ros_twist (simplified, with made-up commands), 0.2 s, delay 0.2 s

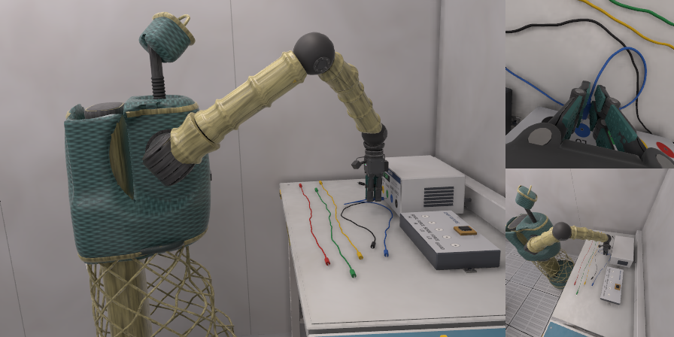R 781 -67 911, -1 0 -100, 17 99 0, 12. Base. Camera 110 -1640 1441, 14 96 -24, 99 -16 -5

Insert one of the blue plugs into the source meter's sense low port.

twist: {linear: {x: 0.026, y: 0.005, z: -0.006}, angular: {x: 0.00, y: 0.00, z: 0.00}}
gripper: {position: 0.000}
cmd_vel: {linear: {x: 0.000, y: 0.000}, angular: {z: 0.00}}
